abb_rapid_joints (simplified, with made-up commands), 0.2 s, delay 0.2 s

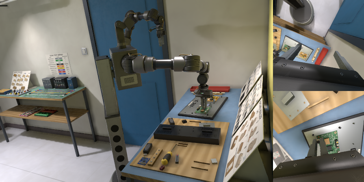R joints 87 32 -108 89 -71 -1 103, 546 -270 87, -1 0 -100, -69 73 1, 11. L joints 157 31 -130 109 -77 51 127, 431 290 509, 0 0 -100, 44 90 0, 110. Torso joints 809. Base. Camera -96 -1688 738, 11 95 -30, 98 -16 -15
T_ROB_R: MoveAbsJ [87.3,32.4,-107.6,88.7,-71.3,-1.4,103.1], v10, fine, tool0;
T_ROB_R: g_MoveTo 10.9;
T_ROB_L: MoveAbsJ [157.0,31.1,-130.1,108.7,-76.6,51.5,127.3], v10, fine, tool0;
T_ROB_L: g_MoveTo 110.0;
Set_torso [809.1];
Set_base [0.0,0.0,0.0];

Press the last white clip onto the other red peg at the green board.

T_ROB_R: MoveAbsJ [83.8,30.2,-108.3,84.0,-68.2,-3.2,99.8], v100, fine, tool0;
T_ROB_R: g_MoveTo 0.0;
T_ROB_L: MoveAbsJ [157.0,31.3,-130.2,108.8,-76.6,51.4,127.2], v20, fine, tool0;
